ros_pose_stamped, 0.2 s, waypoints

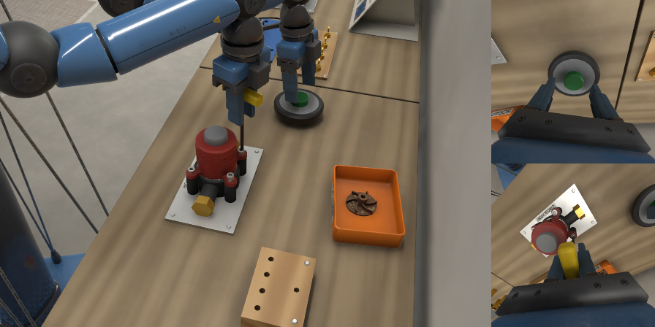R 441 182 157, 0 0 -100, 33 94 0, 22. L 489 412 72, 15 -3 -99, 22 98 0, 66. Base. Camera 692 -474 711, -25 67 -70, 93 36 2
right_pose: {position: {x: 0.4410, y: 0.1818, z: 0.1570}, orientation: {x: 0.166, y: 0.986, z: 0.000, w: 0.001}}
right_gripper: {position: 0.0215}
left_pose: {position: {x: 0.4892, y: 0.4117, z: 0.0719}, orientation: {x: 0.109, y: 0.991, z: -0.009, w: 0.079}}
left_gripper: {position: 0.0660}
base: {forward: 0.0000, left: 0.0000, turn_left: 0.000}

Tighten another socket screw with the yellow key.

right_pose: {position: {x: 0.4406, y: 0.1812, z: 0.1576}, orientation: {x: -0.065, y: 0.998, z: -0.003, w: -0.001}}
right_gripper: {position: 0.0000}
left_pose: {position: {x: 0.4891, y: 0.4116, z: 0.0719}, orientation: {x: 0.108, y: 0.991, z: -0.009, w: 0.078}}
